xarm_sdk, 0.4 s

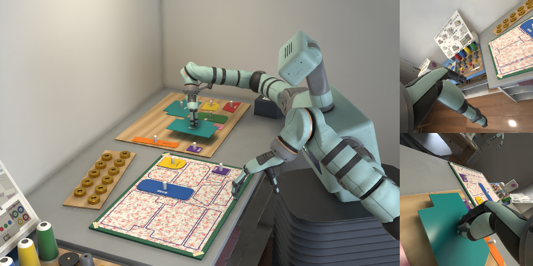R 462 -438 64, 0 0 -100, 17 99 1, 5, tips 13 30 104, 20 47 106, 5 48 105. L 418 373 256, 0 0 -100, -100 0 0, 81, tips 13 10 103, 18 -89 104, 3 -90 105. Base. Camera 683 1300 885, -13 -89 -44, -99 14 0
right.set_servo_cartesian([462.1, -437.6, 64.4, 179.7, 0.1, 170.3])
right.set_gripper_position(52)
right.move_thumb(12.7, 29.7, 104.5)
right.move_index(20.3, 46.6, 105.7)
right.move_middle(5.4, 47.8, 105.4)
left.set_servo_cartesian([417.8, 372.6, 256.4, 179.9, 0.0, -89.9])
left.set_gripper_position(850)
left.move_thumb(12.7, 10.4, 103.3)
left.move_index(17.8, -89.1, 104.3)
left.move_middle(3.4, -89.5, 105.2)
base.move(0.0, 0.0, 0.0)

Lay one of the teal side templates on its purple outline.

right.set_servo_cartesian([503.0, -356.8, 80.9, 180.1, 0.3, 155.9])
right.set_gripper_position(0)
right.move_thumb(12.7, 34.6, 103.5)
right.move_index(19.5, 43.4, 104.4)
right.move_middle(5.3, 45.2, 104.3)
left.set_servo_cartesian([417.8, 372.7, 256.3, 180.0, -0.1, -89.9])
